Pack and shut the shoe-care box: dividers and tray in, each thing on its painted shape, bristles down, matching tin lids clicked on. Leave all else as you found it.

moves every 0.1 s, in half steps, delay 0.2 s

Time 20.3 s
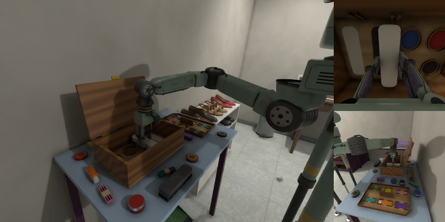C521 R478593408500600500439500421043e559526447

R558486573521502484500
R549498566520516488500
R533510544514522493500
R516510521507514495500
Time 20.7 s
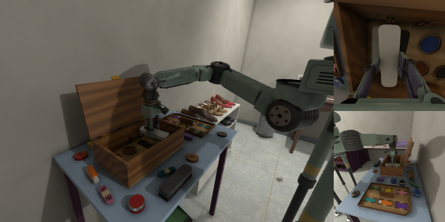C521 R489588420509599513448515416043e565519449

hold
hold
R503516505
R505534510500502500500
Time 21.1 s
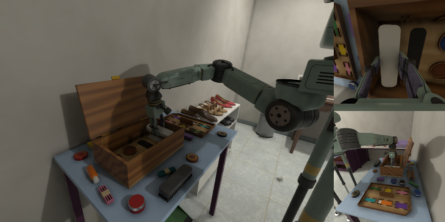C521 R493589426514597518441523423043e567518449

R502538507
R499528502
R500514500
hold
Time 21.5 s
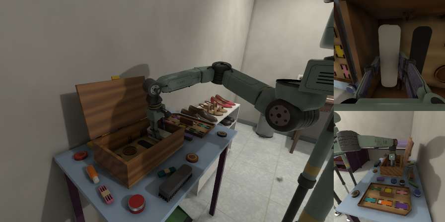C521 R494595427515597517440523423043e567521450

hold
hold
R498500499500500500510
R498500499500500500506
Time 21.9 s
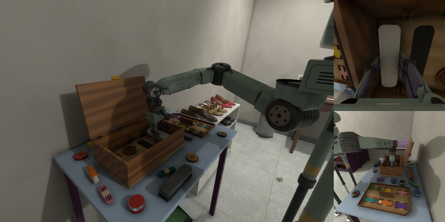C521 R494597427514597518440523423043e567522450

hold
hold
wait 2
R495466493500500500507
R492434485500498500500
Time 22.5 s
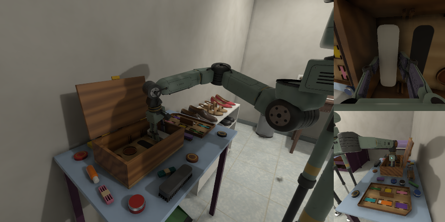C521 R493597427514597518440523423049e567522450

R498432472499486502500
R505446457496472502503
R513444432492454503500
R520438409489440504504
